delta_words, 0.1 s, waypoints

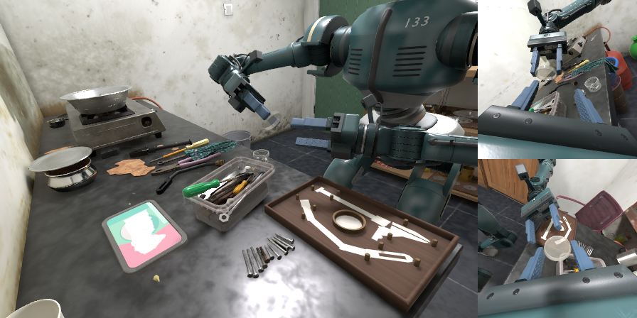R 56 168 554, 52 49 -70, -44 -56 -71, 51. L 121 204 529, -89 -2 45, 26 80 55, 70. Base. Camera 330, -4 44 90, 100 9 0

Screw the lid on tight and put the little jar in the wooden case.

R left 8 down 11 away 39 tipaway 4 ccw 19 tipleft 30 close 21 L left 6 down 33 away 54 tipaway 22 ccw 18 tipright 7 B500500500
